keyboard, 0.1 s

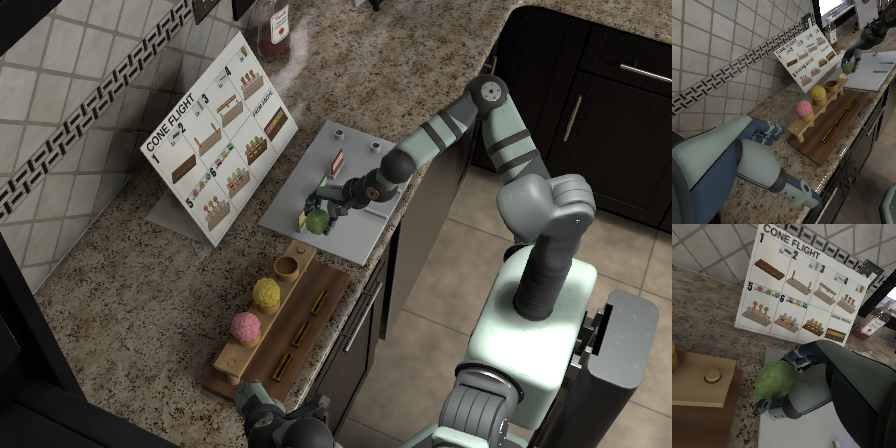R -13 1390 1074, -33 91 -24, -61 -1 79, 50, tips 12 7 105, 18 69 105, 3 70 106, -11 65 102. L -78 1248 577, 29 91 29, 71 0 -70, 81, tips 13 10 103, 18 -89 104, 3 -90 105, -11 -90 102. Base. Camera 1506, 2 79 61, 100 -2 0

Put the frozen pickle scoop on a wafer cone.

R> a8 r15 s15 q2 x15
